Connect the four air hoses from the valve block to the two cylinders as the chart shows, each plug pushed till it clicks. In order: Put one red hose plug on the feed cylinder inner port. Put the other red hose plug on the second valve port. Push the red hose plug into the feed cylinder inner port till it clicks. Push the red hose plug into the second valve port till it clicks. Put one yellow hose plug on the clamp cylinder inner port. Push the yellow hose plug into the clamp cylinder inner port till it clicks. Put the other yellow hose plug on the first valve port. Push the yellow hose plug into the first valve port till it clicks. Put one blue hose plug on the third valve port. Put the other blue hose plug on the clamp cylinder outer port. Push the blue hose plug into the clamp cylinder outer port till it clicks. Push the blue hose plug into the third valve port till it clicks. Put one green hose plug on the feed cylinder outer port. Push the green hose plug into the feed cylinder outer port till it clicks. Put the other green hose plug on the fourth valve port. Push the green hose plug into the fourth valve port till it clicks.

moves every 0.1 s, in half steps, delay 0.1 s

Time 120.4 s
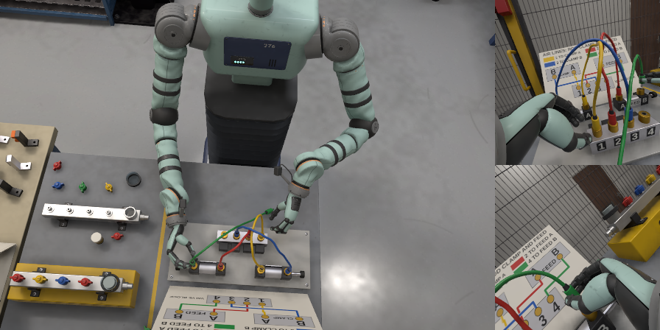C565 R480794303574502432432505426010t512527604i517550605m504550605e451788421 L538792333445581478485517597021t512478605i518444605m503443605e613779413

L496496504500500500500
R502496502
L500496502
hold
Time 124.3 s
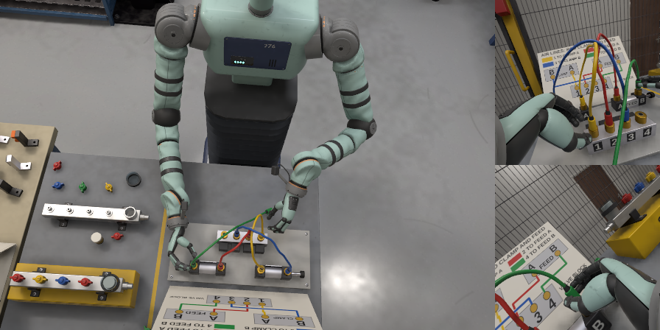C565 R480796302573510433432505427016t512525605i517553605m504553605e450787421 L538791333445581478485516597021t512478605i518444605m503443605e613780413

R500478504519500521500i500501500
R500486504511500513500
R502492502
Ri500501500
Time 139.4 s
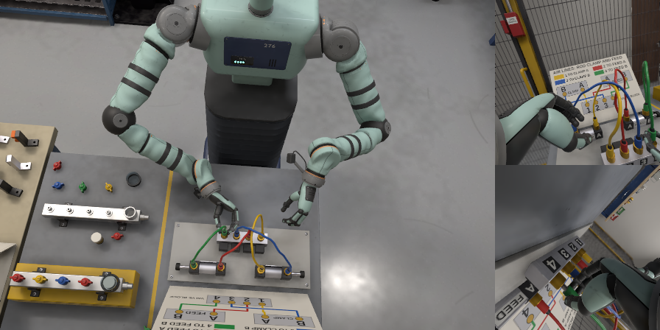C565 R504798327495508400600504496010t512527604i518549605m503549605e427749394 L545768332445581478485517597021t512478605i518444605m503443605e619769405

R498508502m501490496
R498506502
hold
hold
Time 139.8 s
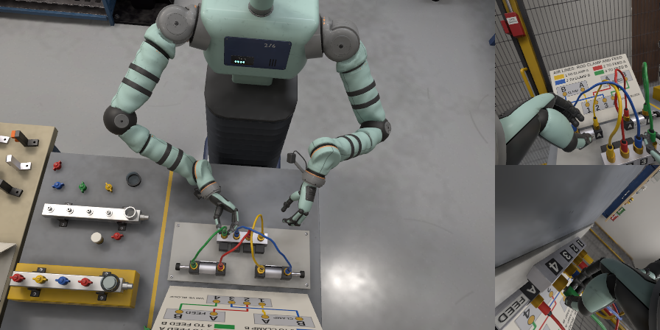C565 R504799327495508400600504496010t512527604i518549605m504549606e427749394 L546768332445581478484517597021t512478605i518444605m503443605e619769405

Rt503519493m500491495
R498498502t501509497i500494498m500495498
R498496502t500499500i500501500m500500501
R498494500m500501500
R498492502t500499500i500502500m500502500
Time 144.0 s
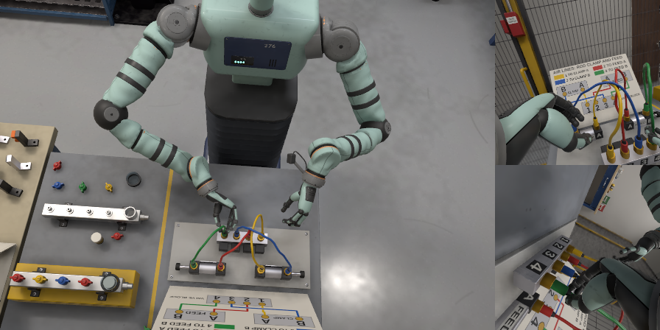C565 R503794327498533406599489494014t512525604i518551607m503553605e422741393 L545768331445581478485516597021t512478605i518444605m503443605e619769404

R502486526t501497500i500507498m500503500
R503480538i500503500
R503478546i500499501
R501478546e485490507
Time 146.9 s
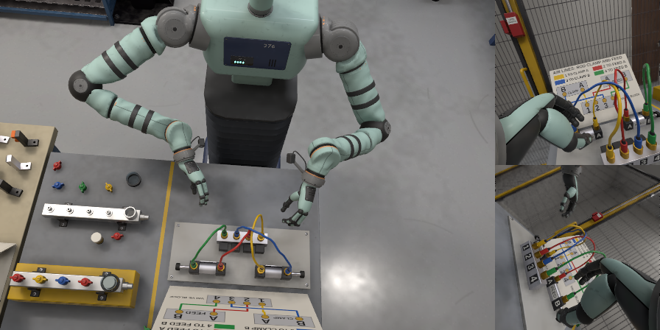C565 R482786351509582443543445428055t513506604i518573605m503573605e400742418 L545768331445581478485516597021t512478605i518444605m503443605e619769405

R477494512518516473500
R477494512518516473500
R477494512518516473500
R475494514518518473500
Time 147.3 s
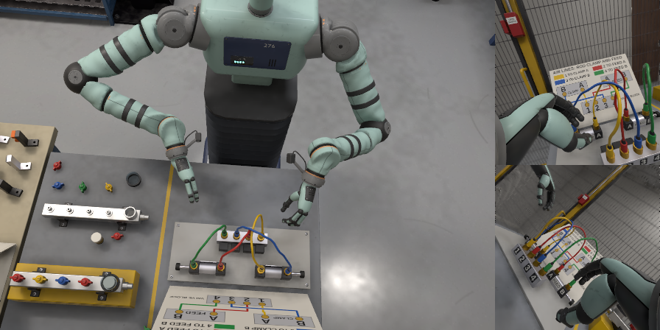C565 R477785353520586454522450416055t513506604i518573605m503573605e396740424 L545768331445581478485516597021t512478605i518444605m503443605e619769405

R475494514518518473500
R477494514518516473500
R477496514518516473500
R477496512518516473500e489478519
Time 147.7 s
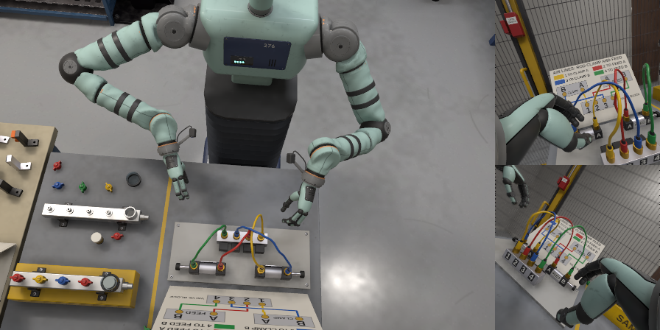C565 R472785357533587463501461408055t513506604i518573605m503573605e393737429 L545768331445581478485516597021t512478605i518444605m503443605e619769405

R477496512518516473500e487472519
R477494512518516475500
R479494513516514477500
R485496513513512481500
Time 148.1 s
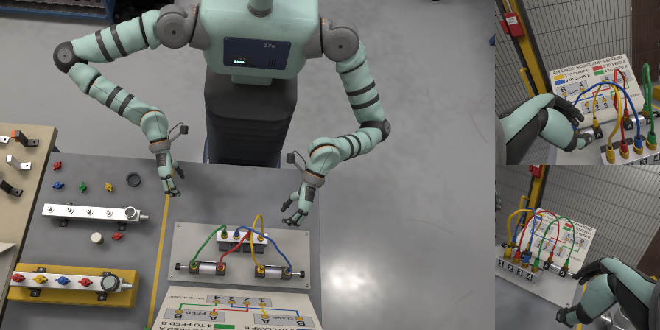C565 R467784359546583470482476405055t513506604i518573605m503573605e391731434 L545768331445581478485516597021t512478605i518444605m503443605e619769405

R489496509509508487500
R494496506505504492500
hold
hold
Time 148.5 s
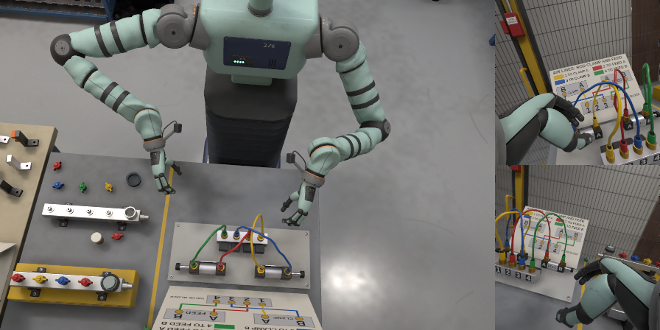C565 R465784361552581473476483404055t513506604i518573605m503573605e390729436 L545768331446581478485516597021t512478605i518444605m503443605e619769405

hold
hold
R502498502
R504498502
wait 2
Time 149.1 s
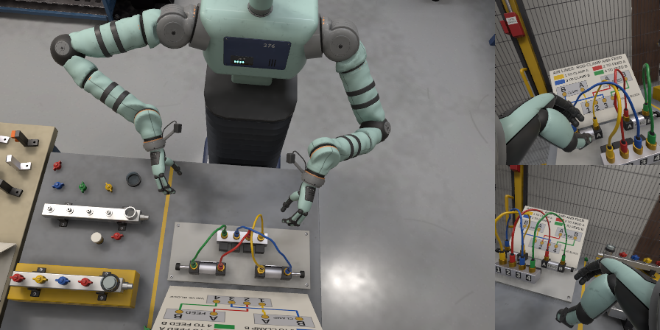C565 R465784361552581473476483404055t513506604i518573605m503573605e390730436 L545768331446581478485517597021t512478605i518444605m503443605e619769405

hold
L521500520t500506500i500494500m500495500
L543502537t500511500i500489500m500489500
R502496502 L561504548t500516500i500484500m500484500
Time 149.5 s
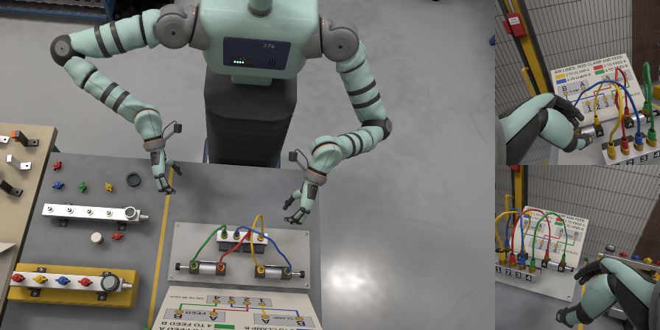C565 R465784360552581473476483404055t513506604i518573605m503573605e390730436 L550768335446581478484517597030t512482605i518439605m503439605e624770409

L570504555
L568504555
L561504548
L547504537
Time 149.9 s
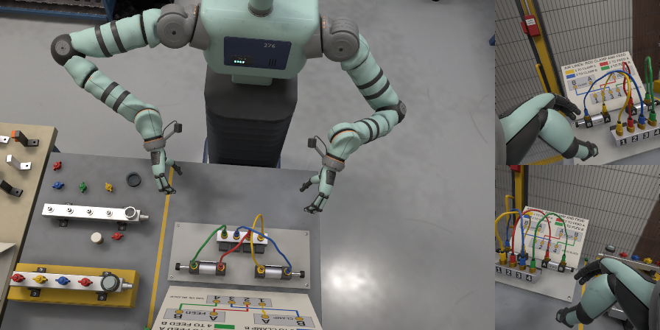C565 R465784361552581473476483404055t513506604i518573605m503573605e390730436 L564770347445581477484517597054t512494605i518427605m503427605e637767424

L534502528
L519500517
hold
hold
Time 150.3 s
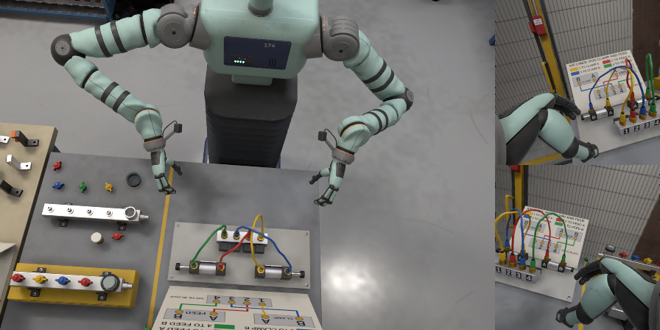C565 R465784360552581473476483404055t513506604i518573605m503573605e390730435 L568770350445581478484517597055t512494605i518427605m503427605e641765430

hold
hold
hold
hold
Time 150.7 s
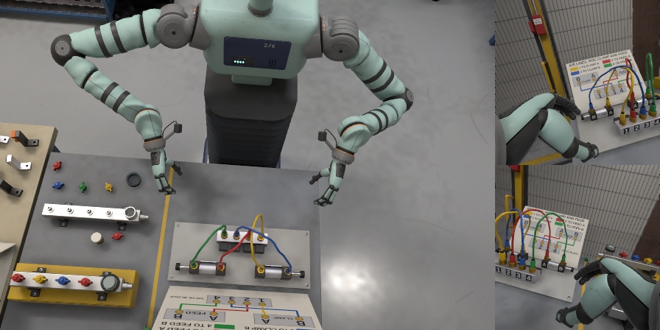C565 R465784360552581473476483404055t513506604i518573605m503573605e390730435 L568770350445581478485517597055t512494605i518427605m503427605e641765430

hold
hold
hold
hold
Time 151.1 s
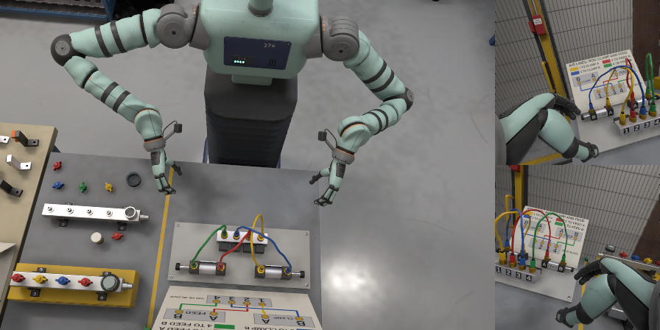C565 R465784360552581473476483404055t513506604i518573605m503573605e390730435 L568770350446581478485517597055t512494605i518427605m503427605e641765430

done
